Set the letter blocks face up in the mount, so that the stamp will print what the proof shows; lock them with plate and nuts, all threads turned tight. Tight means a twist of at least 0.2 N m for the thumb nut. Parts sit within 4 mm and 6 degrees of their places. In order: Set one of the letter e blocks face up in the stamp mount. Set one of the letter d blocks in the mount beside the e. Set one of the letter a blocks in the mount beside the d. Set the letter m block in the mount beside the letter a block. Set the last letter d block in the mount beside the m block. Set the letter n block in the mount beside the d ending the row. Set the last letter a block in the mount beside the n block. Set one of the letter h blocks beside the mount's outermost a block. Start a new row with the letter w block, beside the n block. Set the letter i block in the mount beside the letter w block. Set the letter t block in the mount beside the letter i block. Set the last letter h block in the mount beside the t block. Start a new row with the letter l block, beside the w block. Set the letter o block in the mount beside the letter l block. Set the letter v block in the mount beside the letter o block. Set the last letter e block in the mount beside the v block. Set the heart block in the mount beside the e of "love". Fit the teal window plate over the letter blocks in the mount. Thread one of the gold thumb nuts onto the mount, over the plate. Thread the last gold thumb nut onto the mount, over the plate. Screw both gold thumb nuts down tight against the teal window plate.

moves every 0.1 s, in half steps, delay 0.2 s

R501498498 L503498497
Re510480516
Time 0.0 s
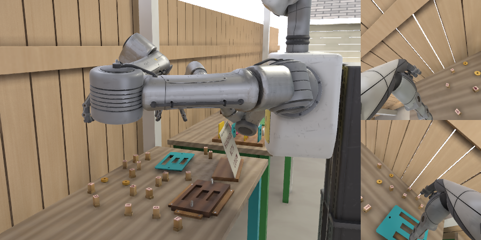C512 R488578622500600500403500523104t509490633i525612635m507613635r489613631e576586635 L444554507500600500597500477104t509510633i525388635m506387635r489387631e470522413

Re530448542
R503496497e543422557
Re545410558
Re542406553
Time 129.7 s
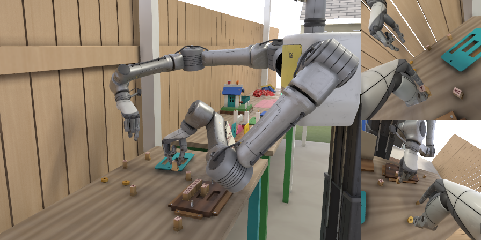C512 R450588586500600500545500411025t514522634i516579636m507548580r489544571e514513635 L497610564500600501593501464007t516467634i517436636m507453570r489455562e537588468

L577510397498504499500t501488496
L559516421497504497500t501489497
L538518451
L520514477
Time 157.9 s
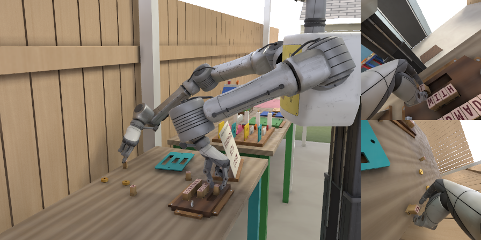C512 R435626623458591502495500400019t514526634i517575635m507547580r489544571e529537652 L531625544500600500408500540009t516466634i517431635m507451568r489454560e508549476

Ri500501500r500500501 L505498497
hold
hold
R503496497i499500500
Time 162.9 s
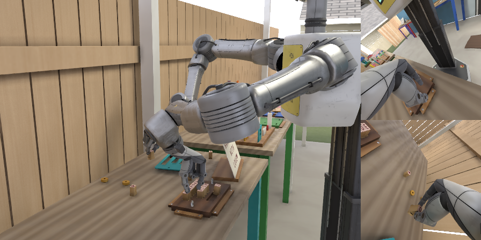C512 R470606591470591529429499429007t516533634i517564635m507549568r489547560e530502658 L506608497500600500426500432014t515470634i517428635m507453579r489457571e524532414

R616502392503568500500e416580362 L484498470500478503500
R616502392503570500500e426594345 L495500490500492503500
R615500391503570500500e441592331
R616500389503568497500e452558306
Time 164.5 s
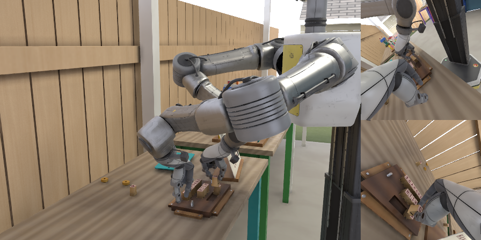C512 R529614538517590539408500539007t516533634i517564635m507549568r489547560e505521572 L500608485499600500448500414014t515470635i517428635m507453580r489457571e535527402

R502502504 L503498505
hold
hold
hold
R502498504500506500500 Lt500502500i500498500
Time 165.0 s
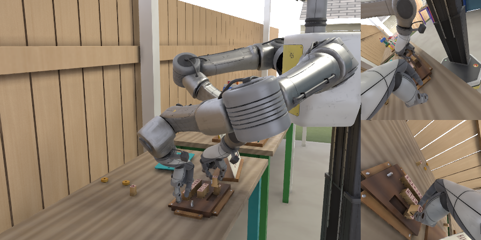C512 R529614539517591539408500539007t516533634i517564635m507549568r489547560e505521572 L500608486499600500448500414014t515470635i517428635m507453580r489457571e534528402

R500500506500508500500 Lt499506500i500495500
R500506506502506504500 Lt499507499i500494500
R503512503502502507500
R504520501503500508500 Lt500502500
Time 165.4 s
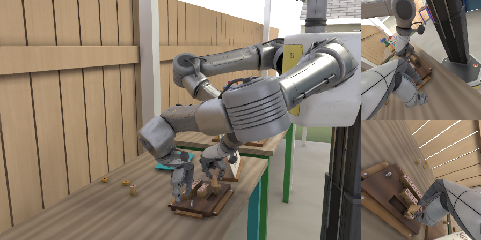C512 R528614539518591538410500543007t516533634i517564635m507549568r489547560e505522573 L500608486499600500448500414019t514474635i517424635m507453580r489457571e534527402

R504526501505500510500
R506526502504500511500
R507522501
R506516502502500504500
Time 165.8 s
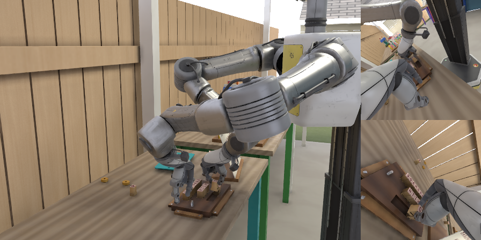C512 R529619539513590541410493543007t516533634i517564635m507549568r489547560e507526570 L500608486499600500448500414024t514477634i517421635m507453580r489457571e534527402

R503512503
R503506503
R506502500
R506500500
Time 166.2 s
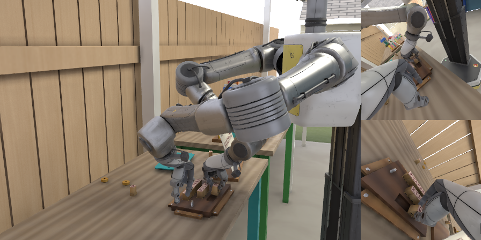C512 R529623539510590542410490543007t516533634i517564635m507549568r489547560e508529567 L500608486499600500448500414024t514477634i517421635m507453580r489457571e534527402

R506500500498500499500
R503502503497500495500
R499504504494500489500
R495504506495500488500
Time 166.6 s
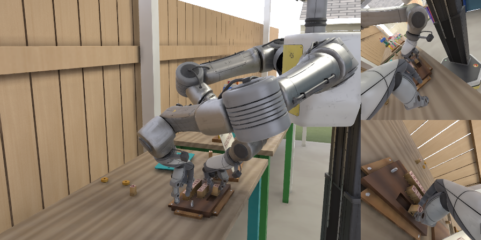C512 R530623539511590542410491543007t516533634i517564635m507549568r489547560e508530567 L500608486499600500448500414024t514477634i517421635m507453580r489457571e534527402

R496504507495500490500
R500504506497500495500
R502502504
R503502503
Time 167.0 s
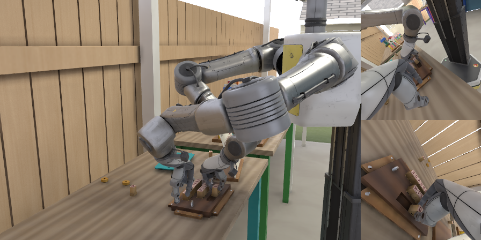C512 R529624540518591538410499543007t516533634i517564635m507549568r489547560e507529572 L500608486499600500448500414024t514477634i517421635m507453580r489457571e534527402

R502504501
hold
hold
hold
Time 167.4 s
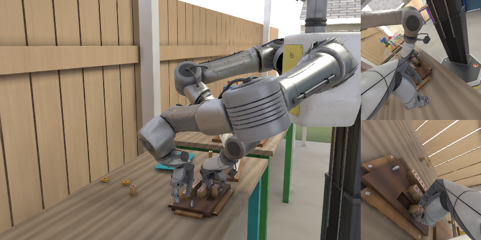C512 R529625540518591539410499543007t516533634i517564635m507549568r489547560e507529572 L500608486499600500448500414024t514477634i517421635m507453580r489457571e535527402

R503500503t501506499i501495499
Rt500501500i500499500
R503498503t500499500i500501500
R504500501
R507500501t500499500i500501500
R507496501t500499500
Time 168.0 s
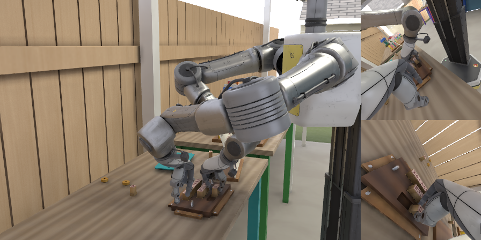C512 R529625540518591538410500543009t515532634i517566635m507549568r489547560e507529572 L500608486499600500448500414024t514477634i517421635m507453580r489457571e534528402

R504484501t500497500i500502500
R502468501i500502499
R502452504t500499500m500500501
R499446510t500501500i499503500m500499505r500498504e490458515 L503498503
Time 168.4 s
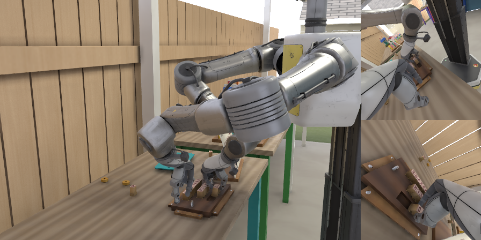C512 R530623540518591538410500543012t515530634i517568635m507549568r489547560e507529572 L500608486499600500448500414024t514477634i517421635m507453580r489457571e534527402

R487462539497500500500t500501500m500500505r500499505e487456539 L504498511498502499500
R472484577496500502500m500500505r500499506 L503498524500506500500
R450496629495502503500m499501504r500499506 L504498559500514500500
R436498670492502503500m499500502 L505498595500522500500
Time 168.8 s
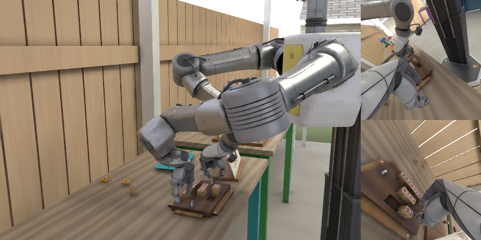C512 R528614544517591537410500543014t515530634i516571635m507548573r489546564e505521576 L500608487500600500447500415024t514477634i517421635m507453580r489457571e534528402

R430496694489500504500m500500502r500498504e517438702 L508498624498530499500
R435490698489500506500m500500502r500499502e542426700 L510500640499534502500
R441472691489500506500m500500502e570418692 L512504647499536502500
R449456682489502506500m500500502e600418692 L512510644500536500500
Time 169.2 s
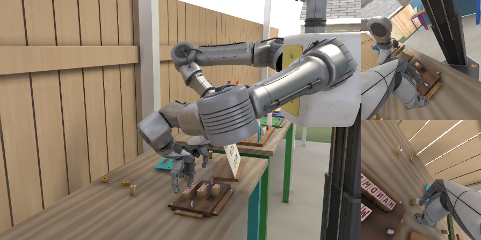C512 R514614579516594531410501543014t515530634i516571635m507548576r489544571e505511609 L501608507501600500433500425024t514477634i517421635m507453580r489457571e524533414

R457444673489502506500m500500502e642444705 L511516645502538501500
R467438665489502506500m500500502e683480704 L511518645502538501500
R478436659491500508500e701500671 L512520647502536501500
R487436651491500508500m500499501e692488624 L511520645502536501500
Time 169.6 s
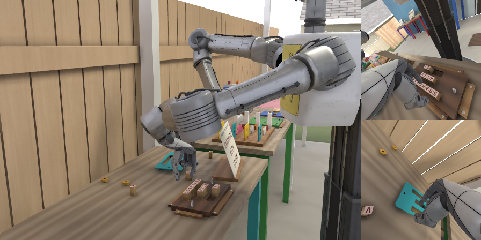C512 R503605615513596523410501544013t515530634i516571635m507548578r489544571e525496651 L502611537500600500416500446024t514477634i517421635m507453580r489457571e509539443

R499434638491502508500m500499501 L510520642502536501500
R509432623491502508500 L509518638502536501500
R523434611491502508500 L508518624502532501500e534498682
R534436604492500506500 L508516606502528501500e543478669
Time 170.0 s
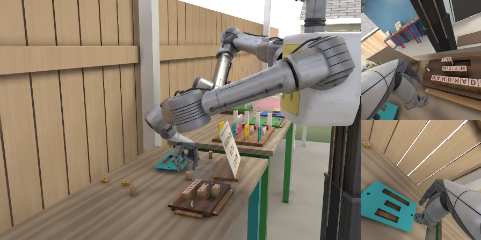C512 R501591648508599515410501544013t515530634i516571635m507547580r489544571e573490681 L504616571501600499404501473024t514477634i517421635m507453580r489457571e507544490

R544436595490500505500 L506512569502518501500e539478619
R552434586489502506500 L504504535502508504500
R559434578489502506500 L501500508
R561434570492502506500 L500498497502500501500
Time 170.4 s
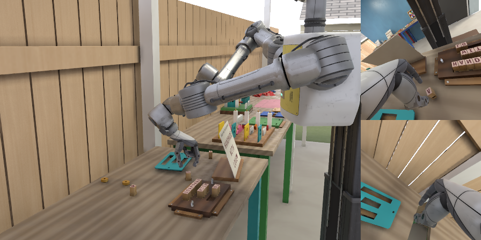C512 R510578669504600507410500544013t515530634i516571635m507547580r489544571e603485684 L505619588501600499401501487024t514477634i517421635m507453580r489457571e514541514

R561438561493500505500
R556446552492500503500
R539462534
R520476517
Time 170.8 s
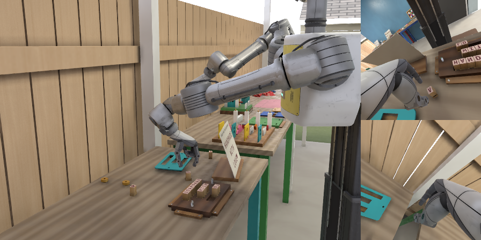C512 R520567681501600502410500545013t515530634i516571635m507547580r489544571e623484680 L505619588501600500401500487024t514477634i517421635m507453580r489457571e514541515

R506488505500500500500
hold
hold
hold
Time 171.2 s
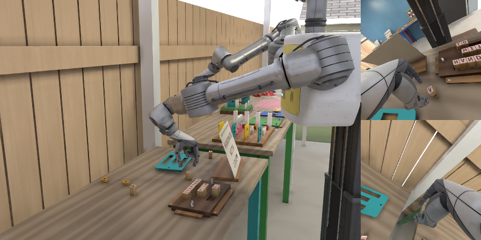C512 R524563685500600500411500545013t515530634i516571635m507547580r489544571e631483677 L505619588500600500401500487024t514477634i517421635m507453580r489457571e515541515

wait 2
L502498494
R502496494
L502498494
hold
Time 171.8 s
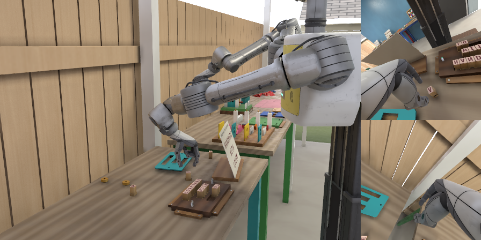C512 R524563685500600500411500545013t515530634i516571635m507547580r489544571e631483677 L505619588500600500401500487024t514477634i517421635m507453580r489457571e514541514

hold
hold
L502504494t501496500i500502500
L504512490t500497500
L505524486t500493499i500506499m500500499r500500499
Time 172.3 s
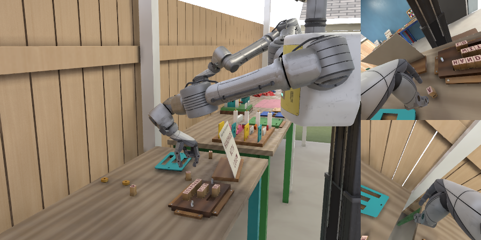C512 R524563684500600500411500545013t515530634i516571635m507547580r489544571e631483677 L505619588500600500401500487024t514477634i517421635m507453580r489457571e514541514

L506532484502502501500t500499500i499502500m500500501r500500501
L505530488t500498500i500501500m500500501r500500501
L504520495t500494499i500505499m500500499r500500499
L504508498t500499500i500501500m500499500r500500499
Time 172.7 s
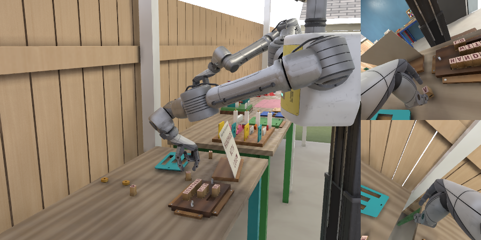C512 R524563684500600500411500545013t515530634i516571635m507547580r489544571e631483677 L505625585500600500401500488017t515472634i516425635m507453580r489457571e515545513

Lt500503500m500500501r500500501
Lm500500501r500500501
hold
Rt500498500i500502500 Lt500499500
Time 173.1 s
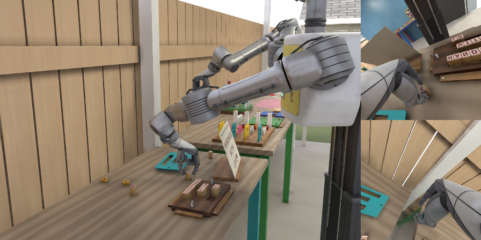C512 R524563684500600500411500545013t515530634i516571635m507547580r489544571e631483677 L506627585500600500401500488015t515471634i517426635m507453580r489457571e516546513

Rt499494500i500506500 Lt501496500i500504500
Rt499493500i500507500
Lt501496500i500504500
Li500504500
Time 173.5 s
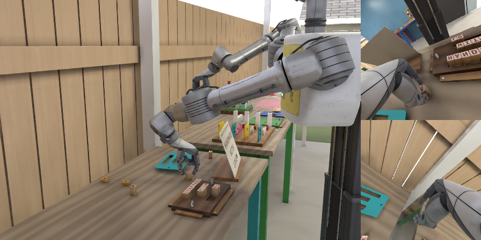C512 R524563684500600500411500545019t515526634i517575635m507547580r489544571e631483677 L506627585500600500401500488014t515471634i517427635m507453580r489457571e516546513

Rt500499500 Lt500497500i500504500
Lt500497500i500504500
Lt500497500i500504500
Lt500501500i500501500
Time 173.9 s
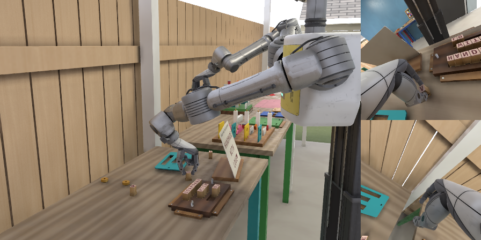C512 R524563684500600500411500545024t514523634i516579635m507547580r489544571e631483677 L506627585500600500401500488008t516467634i517432635m507453580r489457571e516546513

Lt500496499i501505498m500500499r500500499
Lt500491498i501509497m500500496r500500497
Lt501489497i501510497r500500497
L503496497t501489497m500500497r500500497
R502498494500496500500 L503482497t501489497m500500497r500500497
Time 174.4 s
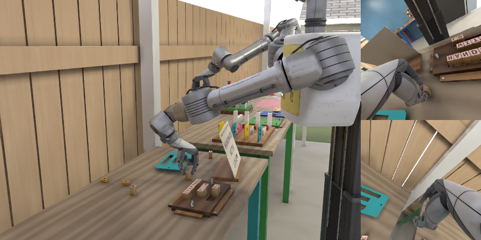C512 R524563684500600500411500545024t514523634i516579635m507547580r489544571e631483677 L506627585500600500401500488007t516466634i517435635m507453578r489456569e516546513

R504498490500486500500 L503464497500498500500t501489497i502510497m500500497r500500497
R509498481500466500500 L502434494500494500500t501490497m500500497r500500497e474464478
R512502471500444500500 L505416488500488500500t501490497m500500497r500499497e466454457
R515518462500432500500 L508432475500470500500t500490497m500500497r500499497e462464432
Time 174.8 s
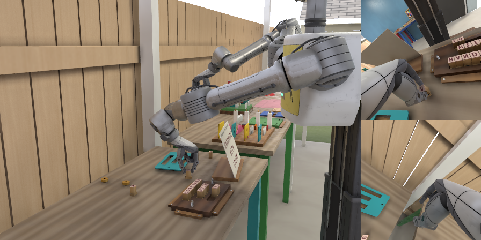C512 R524563683500600500408500538024t514523634i516579635m507547580r489544571e632482677 L506622585500600500401500487006t516466634i517434635m507453574r489456566e512542510

R514536459500428500500e470468500 L515462465500454500500t501490497m500500497r500499497
R512554462499428502500e448472508 L517484459500444500500t501490497m500500497r500499498
R510570464500430500500 L518494455501436498500t501490497m500499497r500499498
R512580465500432500500 L520498453501432498500t501490497r500499499
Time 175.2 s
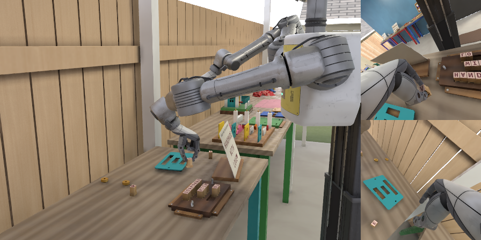C512 R526567677501600500400501498024t514523634i516579635m507547580r489544571e631478676 L507611582499600500405499468006t516466634i517434635m507452571r489455562e506537497

R516590461500426500500 L522500448501426498500
R516596455500420500500 L525500445500418500500
R515600452500414500500 L527500439501414498500
R515604452500412500500 L529500437501414498500e531548383
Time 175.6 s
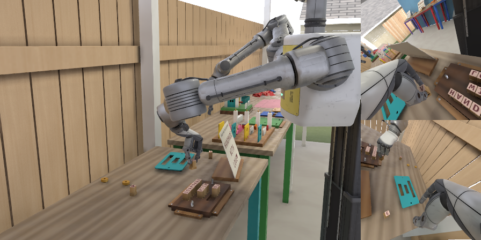C512 R529584670500600500414500450024t514523634i516579635m507547580r489544571e619480680 L511610572499600499430499428007t516466634i517434635m507452568r489454560e503535474

R513604455500416500500 L530500436501412498500e558602386
R513602458500424500500e363550502 L530502436503406500500
R512584468498440499500e404560500 L529500437502404501500
R512556481500464500500e442548499 L529500437500404503500
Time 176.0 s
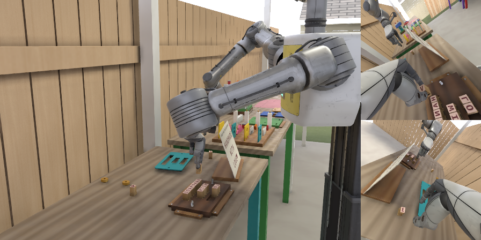C512 R531606661499600500457500410024t514523634i516579635m507547580r489544571e593487684 L516610560500600499484499401007t516466634i517434635m507451568r489454560e509543450

R508528491500484500500 L529500437499404502500
L528502434499404502500
L526506437499412502500
L522514445496420502500
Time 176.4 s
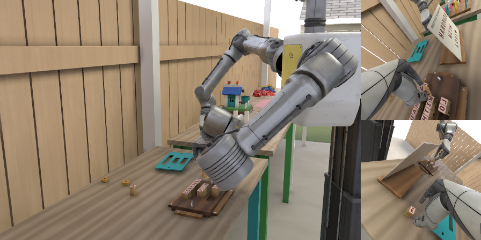C512 R533619657500600499486499401024t514523634i516579635m507547580r489544571e579496684 L522610548501600500550500413007t516466634i517434635m507451568r489454560e528568437

L516518458496440502500
L511520472496462502500e534534516
L506516487496482502500
L502508494
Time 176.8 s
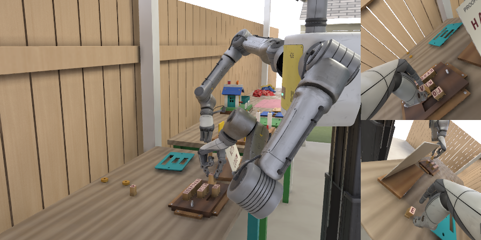C512 R533619657500600499486499401024t514523634i516579635m507547580r489544571e579496684 L527612536500600501589500455007t516466634i517434635m507451568r489454560e546586439

hold
hold
hold
hold
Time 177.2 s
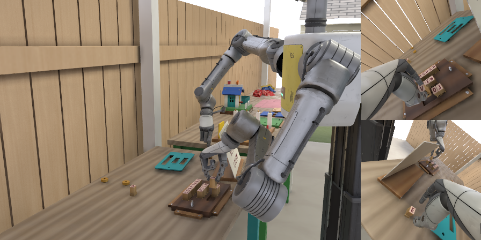C512 R532619657500600499486499401024t514523634i516579635m507547580r489544571e579496684 L527614535500600500591500459007t516466634i517434635m507451568r489454560e546587440

hold
L501502498
hold
L501500498
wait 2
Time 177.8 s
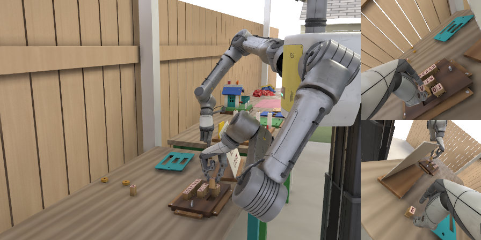C512 R532619657500600499486499401024t514523634i516579635m507547580r489544571e579496684 L527614535500600499591500459007t516466634i517434635m507451568r489454560e546587440

L504506498503498503500
L505514497503498505500
L507522495503498508500
L505526497505498510500
L504526498505500510500
L506524500505500507500
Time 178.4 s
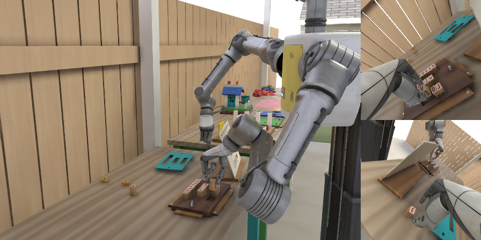C512 R532619657500600499486499401024t514523634i516579635m507547580r489544571e579496684 L527617535496600501592504460007t516466634i517434635m507451568r489454560e549588438

L504520498
L503514497502500501500
L504506495
L507502495
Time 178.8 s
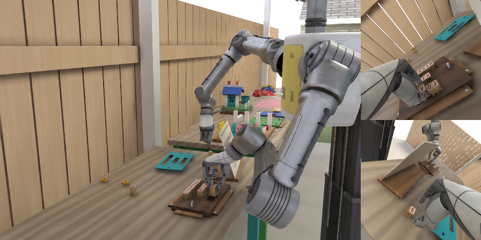C512 R532619657500600499486499401024t514523634i516579635m507547580r489544571e579496684 L527622536492600504592509461007t516466634i517434635m507451568r489454560e553590437

hold
L505502497
L501504498497500495500e488494505
L497506500495500488500
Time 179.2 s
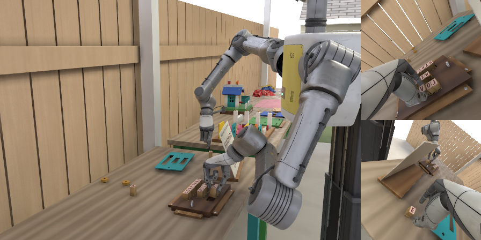C512 R532619657500600499486499401024t514523634i516579635m507547580r489544571e579496684 L528623535491600504591510461007t516466634i517434635m507451568r489454560e554590436

L495504503495500488500
L496502505495500490500
L500500503497500495500
L502500501
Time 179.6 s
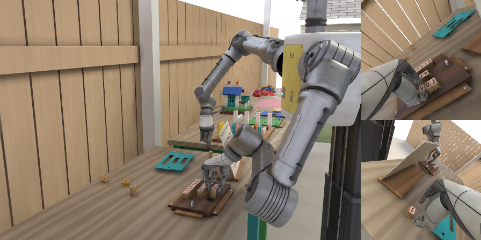C512 R532619657500600499486499401024t514523634i516579635m507547580r489544571e579496684 L528624536498600501592503461007t516466634i517434635m507451568r489454560e551589437

L501502498
L501504498
hold
hold
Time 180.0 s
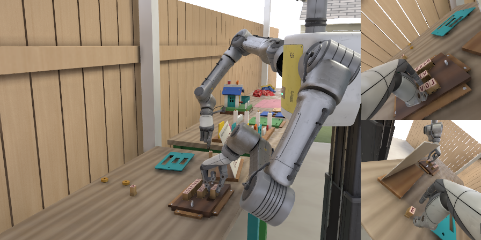C512 R533619657500600499486499401024t514523634i516579635m507547580r489544571e579496684 L527625536500600500592500461007t516466634i517434635m507451568r489454560e550589439

R504504498t501502500i500499500 L501500498t502492498i501507498
R507514498502498501500t500501500 L501498498t500497499i500502499
R511526494t500505499i500496499m500500499 Lt500501500i500499500
R514534493501498498500t500501500i500499500m499500500e489526501
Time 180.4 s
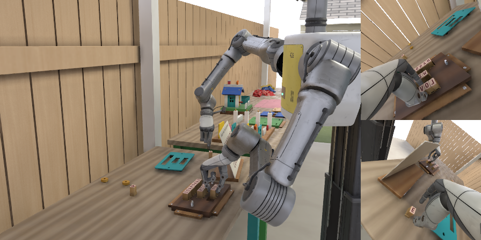C512 R533621657500600500487500401022t514524634i517578635m507547580r489544571e578497684 L527625536500600500592500461007t516466634i517434635m507451568r489454560e551589439

R510528495i500501500e493528502 L505498497t500501500
R505520497t500503500i500497500m500501500e500524503 Lt500501500i500499500
Rt501508499i501492499m501500497r500500497e499514502 Lt500502500i500498500
Rt500501500i499499500m500500501r500500501 Li500498500
